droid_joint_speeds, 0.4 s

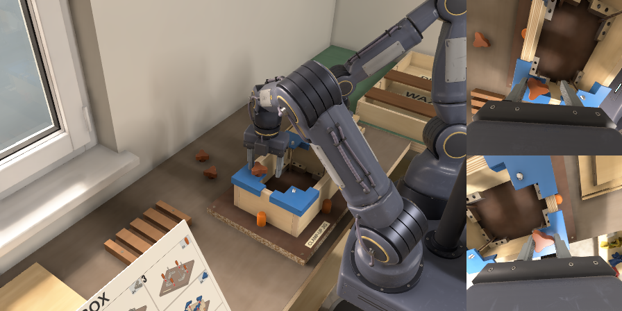R joints -30 20 -4 121 -22 50 54, 340 -99 138, 0 0 -100, -21 -98 0, 39. L joints -10 34 16 101 -31 58 -34, 443 79 137, 0 -2 -100, -97 -23 0, 68. Torso joints 464. Base. Camera -67 907 908, 48 -64 -60, -80 -60 1

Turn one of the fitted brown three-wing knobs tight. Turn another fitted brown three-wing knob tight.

[0.00, -0.01, 0.00, 0.01, 0.00, 0.00, 0.00, 0.78, -0.04, -0.01, -0.03, 0.01, 0.01, -0.01, 0.17, 0.72, 0.000, 0.000, 0.000, 0.000]
